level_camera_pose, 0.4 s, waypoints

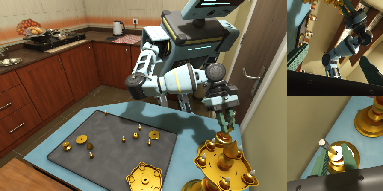R 306 403 379, 21 76 -61, -95 1 -31, 27. L 361 456 697, -56 -21 -80, 25 -96 8, 110. Base. Camera 578, -1 56 83, 100 1 0
R576601345521576439405501469027 L590614424444479420525404508110 B500500500

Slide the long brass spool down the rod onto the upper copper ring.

R576601345521577439405501469075
